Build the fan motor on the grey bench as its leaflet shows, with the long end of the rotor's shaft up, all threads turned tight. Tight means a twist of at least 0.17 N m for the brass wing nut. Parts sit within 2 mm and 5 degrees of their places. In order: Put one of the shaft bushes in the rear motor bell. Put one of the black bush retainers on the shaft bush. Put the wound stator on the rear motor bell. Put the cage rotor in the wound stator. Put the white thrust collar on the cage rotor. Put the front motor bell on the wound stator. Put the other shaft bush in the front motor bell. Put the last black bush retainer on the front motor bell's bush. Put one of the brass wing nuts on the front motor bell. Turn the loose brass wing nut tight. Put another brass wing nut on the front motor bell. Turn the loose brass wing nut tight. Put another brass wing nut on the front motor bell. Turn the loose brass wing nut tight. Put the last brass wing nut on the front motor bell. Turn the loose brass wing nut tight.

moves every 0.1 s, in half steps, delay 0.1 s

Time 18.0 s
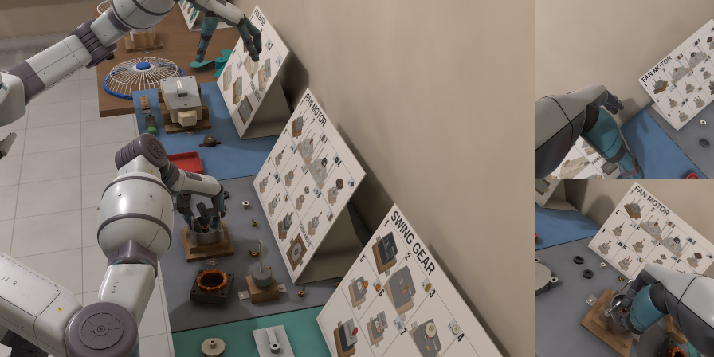C533 R457733571506600500593495535006t521540653i523579655m509554588e427706448 L469669663499600500400499495119t522514652i530370654m506370654e367679719

Rm499500503
Rt500496501
Rt501495501m500500503
hold
Rt501494501
hold
Rt500494501
R497496500
R497488500t500493502e503488498
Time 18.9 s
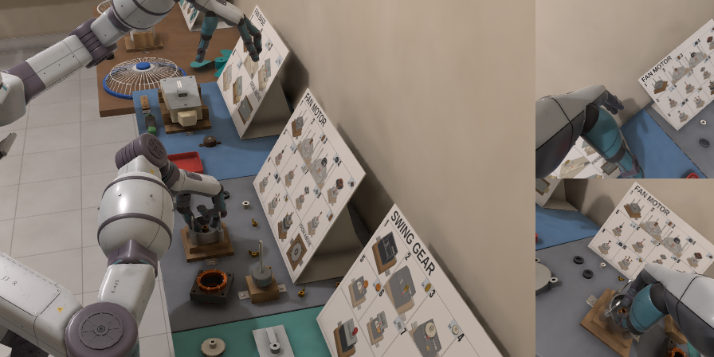C533 R457733570505600500593495535007t522539653i523578655m509554593e427706448 L469669663499600500400499495119t522514652i530370654m506370654e367679719

R497478500e506482501
R499466498t500494501e507476502
R499462498
R499464498t500500499
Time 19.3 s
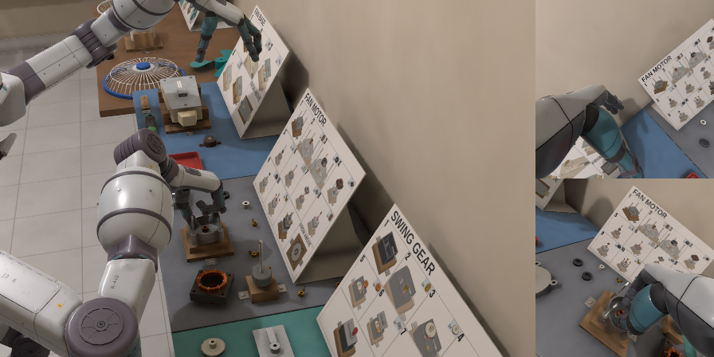C533 R456729570505600500593495535012t522534654i523579655m509554593e428703448 L469669663499600500400499495119t522514652i530370654m506370654e367679719

R500476500t500504499
R502486499t500505499
hold
R500498500
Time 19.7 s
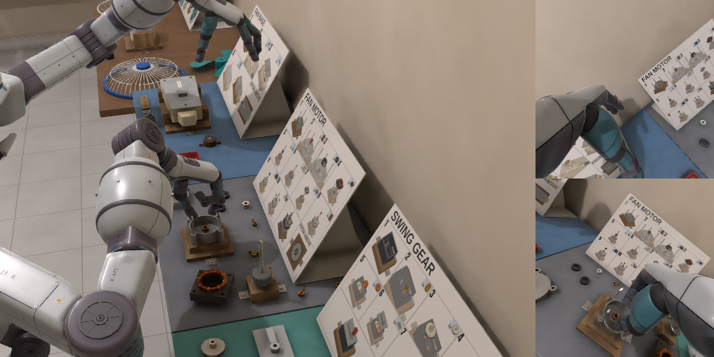C533 R456723570506600500593495535010t522536653i523579655m509554593e429700448 L469669663499600500400499495119t522514652i530370654m506370654e367679719

hold
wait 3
Rt500499501i500502501
Rt499488503i498515503
Rt499470503i498528502
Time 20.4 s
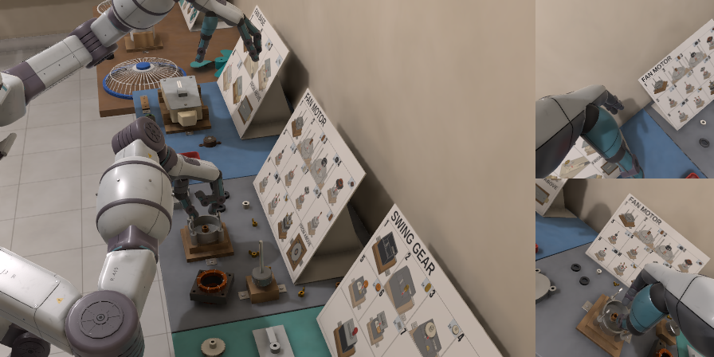C533 R456723570506600500593495535010t522537653i523580655m509554593e429700448 L469669663499600500400499495119t522514652i530370654m506370654e367679719

Rt500461500i499541498
Rt501463496i500532496
Rt501475495i501523495
hold
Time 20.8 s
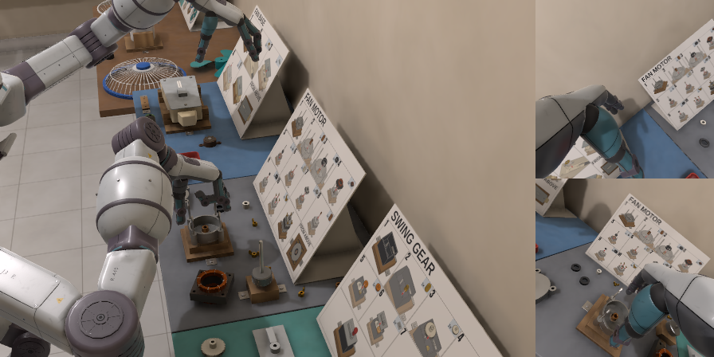C533 R456723570506600500593495535073t521495654i522623654m509554593e429700448 L469669663499600500400499495119t522514652i530370654m506370654e367679719

Ri500505499
hold
hold
R495492516t500507502i500498501
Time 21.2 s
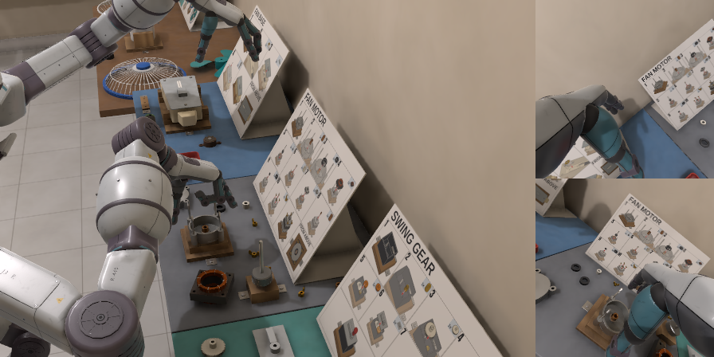C533 R456723570506600500593495535086t522486652i522630652m509554593e429700448 L469669663499600500400499495119t522514652i530370654m506370654e367679719

R491486537500496500500t500511502i500495502
R483494571501492502500t500513501i500492502e530496563
R477512595501490502500t500512500i500490501e535506582
R473522609501490502500t500511500i500491500e535510599
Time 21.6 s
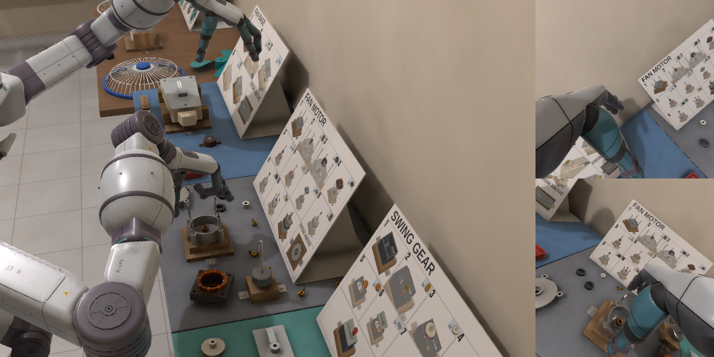C533 R455722577505600500593495538073t522496653i522624655m509554593e432699455 L469669663499600500400499495119t522514652i530370654m506370654e368679719

R474522611500488500500t500511500i500492499e532512601
R477522611500488500500t500510499i500492500e528510602
R484526608501488502500t500510493i499491500e520514595
R516534596503488500500t502511485i500490496e511518574
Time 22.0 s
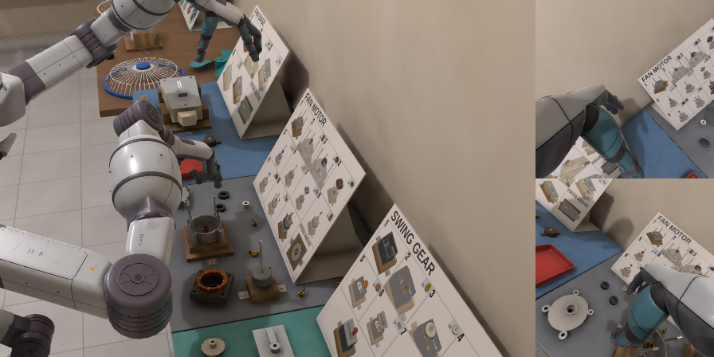C533 R449727602504600500589496546051t522511653i522611655m509554593e440702480 L469669663499600500400499495119t522514652i530370654m506370654e368679719

R551542577503486500500t502510482i500490492e505520549
R576544550503486500500i502491487e500520523
R583540530503490500500t501506493i503491484e498518507
R563534513503494500500t500506498i502491488
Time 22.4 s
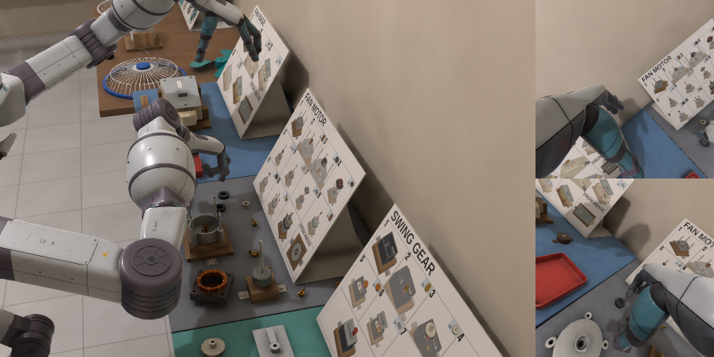C533 R459735617503600501584497554032t524523635i523596644m509554593e441705488 L469669664499600500400499495119t522514652i530370654m506370654e368680719

R536530505502496499500t500502499i500500501
R513520500t500505498i499497503m500500497
R506512498t500498500i500499498m499500500
Rt500500501i501498495
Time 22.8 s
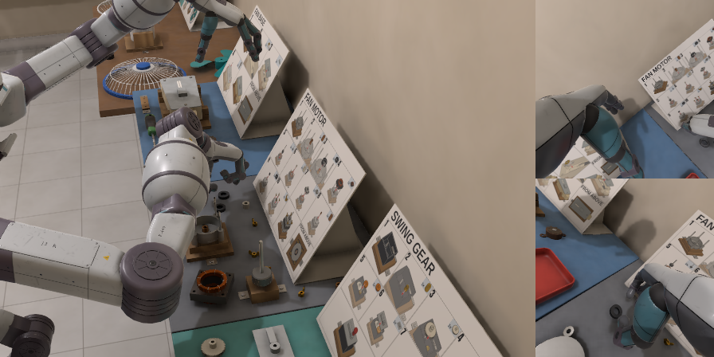C533 R466740618503600501583497556024t524529632i524591640m509554592e440707488 L469669663499600500400499495119t522514652i530370654m506370654e368680719

R502502499t500500501i501500496
Ri500498499
Rt501503499i501494499m501500499
Rt500501500i500499500m501500500
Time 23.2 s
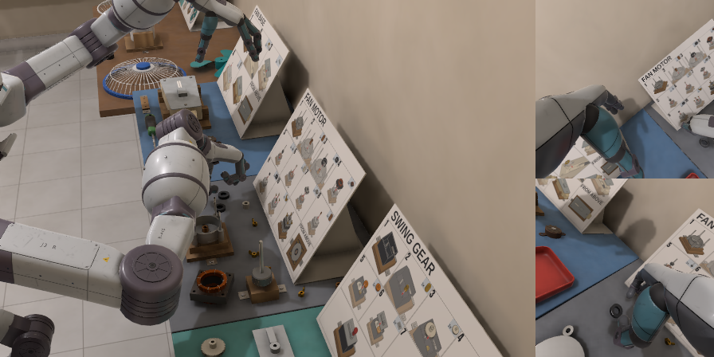C533 R466740618503600501583497555023t524529633i525589635m508554593e440708488 L469669663499600500400499495119t522514652i530370654m506370654e368680719

Rt500501500i500499500
Rt500499500i500501500
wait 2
R495516506
R491532512
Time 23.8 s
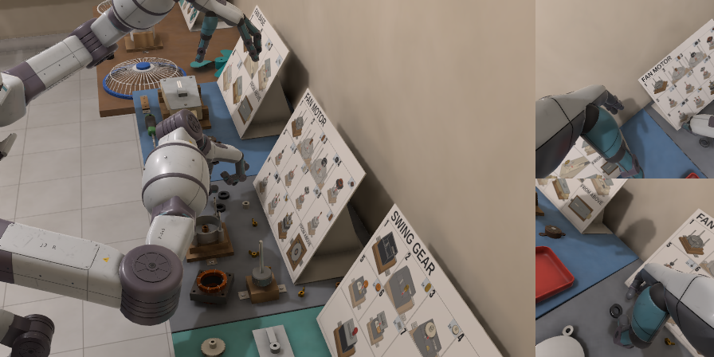C533 R466741618503600501583497555022t524529633i525587635m509554593e440708488 L469669663499600500400499495119t522514652i530370654m506370654e368680719

R493536510
R496526505
R498514501
hold
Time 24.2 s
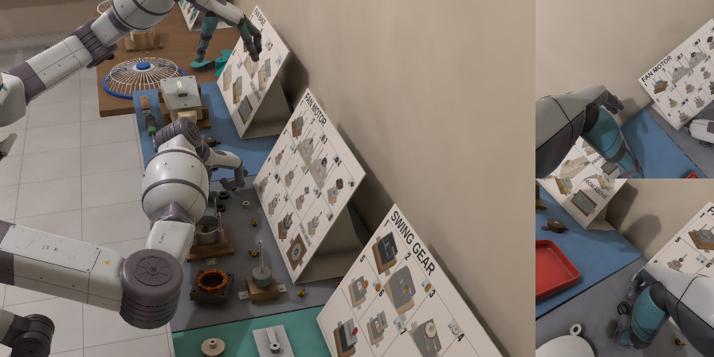C533 R465747620503600501583497555022t524529633i525587635m509554593e439712489 L469669663499600500400499495119t522514652i530370654m506370654e368680719

hold
Rt500501500i500499500
Rt500505500i501496500
hold
Ri501496500
Rt500502500i500496500
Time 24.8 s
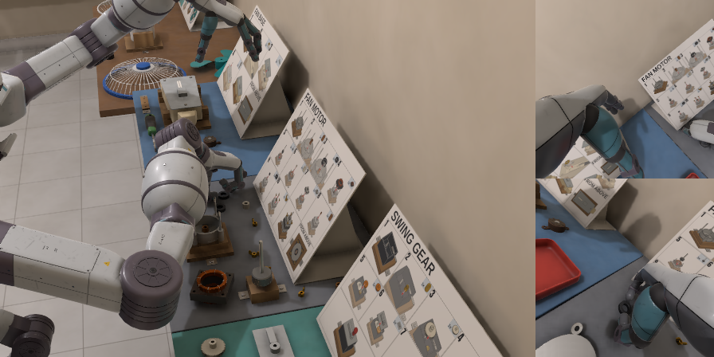C533 R465747620503600501583497555017t524532633i526584635m509554593e439712489 L469669663499600500400499495119t522514652i530370654m506370654e368680719

Ri500496500
Rt500502500i500496501
Rt499503500i500496501
Rt500503500i500499500
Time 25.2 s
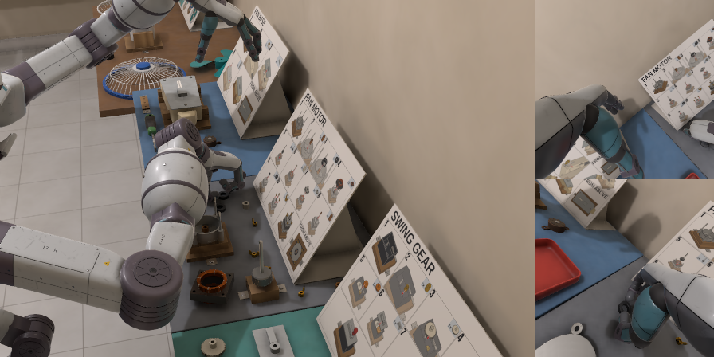C533 R465747620503600501583497555012t524535633i526579635m509554593e439712489 L469669663499600500400499495119t522514652i530370654m506370654e368680719

Rt500500499i500499499m500500499
Rt501502499i501497498m500500496
hold
Rm500500496
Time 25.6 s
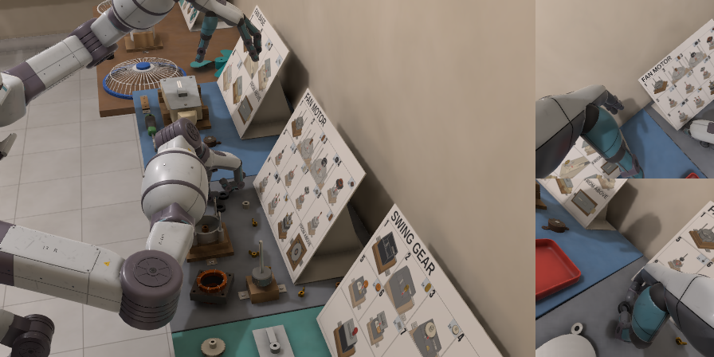C533 R465747620503600501583497555011t525535633i526579635m509554590e439712489 L469669663499600500400499495119t522514652i530370654m506370654e368680719

Rt500501500m500500496
hold
hold
R500492500
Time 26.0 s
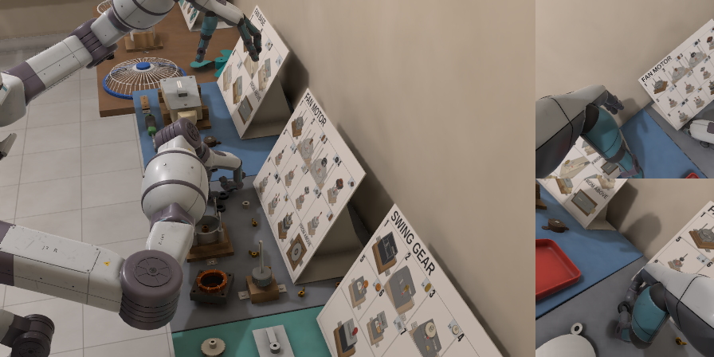C533 R465746620503600501583497555011t525535633i527579635m509554586e439712489 L469669663499600500400499495119t522514652i530370654m506370654e368680719

R500480500e503484498
R500458497e506472495
R500440490e507466492
R495430471500504500500e506466478
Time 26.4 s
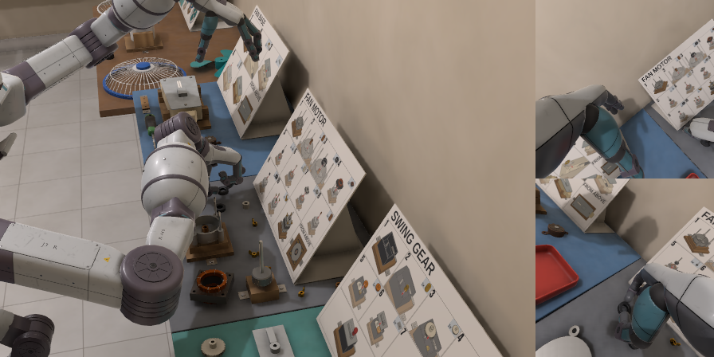C533 R464739619503600502583497555011t525535634i527578635m509554586e440707488 L469669664499600500400499495119t522514652i530370654m506370654e367679719

R494428449500506500500e502464460
R489438423500508500500e495470438
R486444403500510500500t500502499i500499500e489472420
R483450392500512503500e483476412
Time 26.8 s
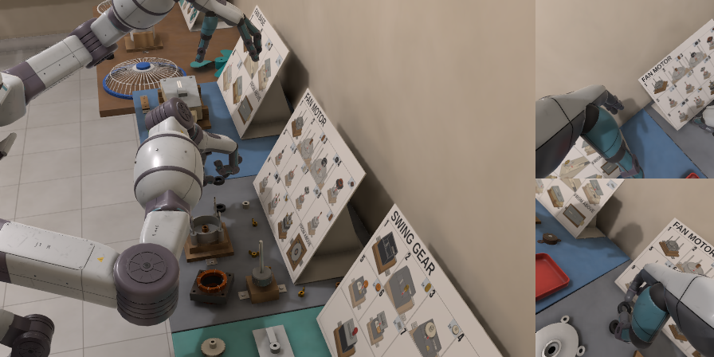C533 R462726605504600502586496551011t525535634i527578635m509554586e439701477 L469669664500600500400499495119t522514652i530370654m506370654e367679719

R483452389500512503500t500503499i500497500m500500499e478478409
R485452391498512501500t500503499i500497499m500501498e475474411
R485456391498512501500t500504499i500496499m500501497e471474416
R484472397498512501500e467484417
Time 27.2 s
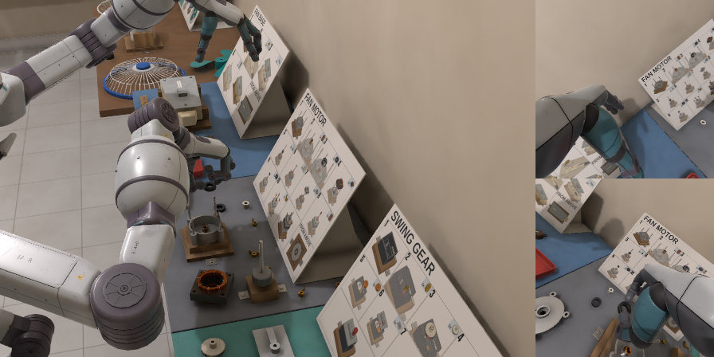C533 R459717583504600502590496543012t524535633i526578636m509555584e434696458 L469669663500600500400499495119t522514652i530370654m506370654e367679719

R485496408498512501500m500500498e465496424
R491520439m500500498
R498532471i501496498
R501528494
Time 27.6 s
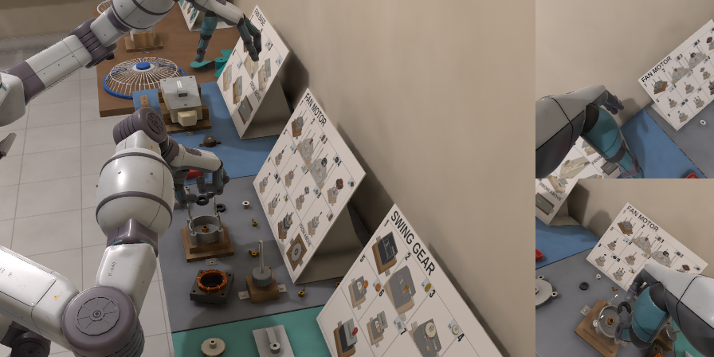C533 R457718570504600502592496539012t524535634i526578636m509555581e428698447 L469669663500600500400500495119t522514652i530370654m506370654e367679719

R500518500t500503499i500497499m500500501
R500506500498500501500m500500502
Rm500499503
hold
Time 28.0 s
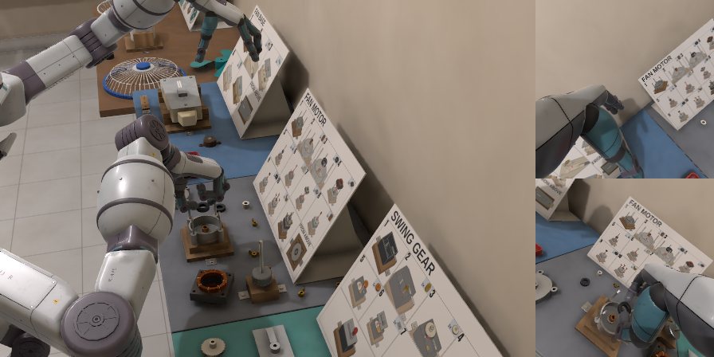C533 R457721570503600501592497539011t524535634i526578636m509555582e428699446 L469669664499600500400499495119t522514652i530370654m506370654e367679719

hold
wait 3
R501518502
R501538502
R501552502
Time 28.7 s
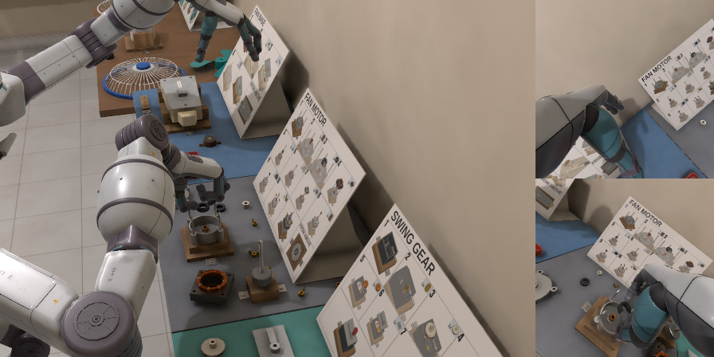C533 R457722570503600501592497539011t524535634i526578636m509554584e428699446 L469669663499600500400499495119t522514652i530370654m506370654e367679719

R500552500e491524492
R500542500
R500530500
R500516500
